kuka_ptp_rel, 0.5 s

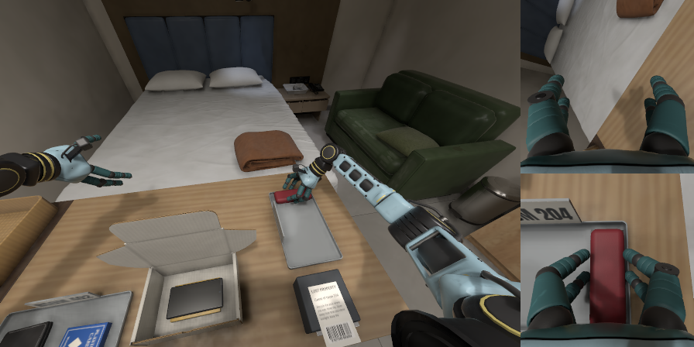R joints 44 39 -40 70 86 -83 13, 546 -215 819, 1 57 -82, 100 -1 0, 43, tips 19 -31 131, 19 29 131, -19 34 131, -19 -34 131. L joints 47 82 -40 113 71 -46 58, 581 347 1047, 79 -19 -58, -59 -48 -65, 112, tips 19 66 131, 19 -66 131, -19 -66 131, -19 66 131. Torso joints 666. Base. Camera 134 -14 1369, 70 -13 -71, -18 -98 0

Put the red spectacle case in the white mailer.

R: PTP_REL {A1 -0.02, A2 0.03, A3 0.00, A4 0.06, A5 0.01, A6 0.01, A7 0.02}
R: GRIP(3.3)
R: SET_thumb({thumb_x 0.0, thumb_y 11.2, thumb_z -2.9})
R: SET_index({index_x 0.0, index_y -16.4, index_z -5.3})
R: SET_middle({middle_x 0.0, middle_y -19.7, middle_z -5.4})
R: SET_ring({ring_x 0.0, ring_y 19.7, ring_z -5.5})
